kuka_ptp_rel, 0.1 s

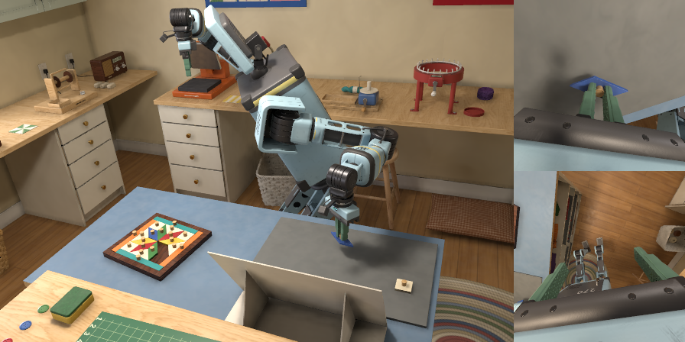R joints 155 38 -81 99 -52 115 -109, 390 -185 448, 0 0 -100, 0 -100 0, 110. L joints -51 10 86 127 -101 96 -21, -48 572 80, -1 0 -100, 37 -93 -1, 13. Torso joints 401. Base. Camera 279 1712 971, -6 -87 -48, -99 11 -8

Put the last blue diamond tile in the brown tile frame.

L: PTP_REL {A1 0.65, A2 3.28, A3 -0.98, A4 1.42, A5 0.03, A6 0.50, A7 4.55}
L: GRIP(0.4)
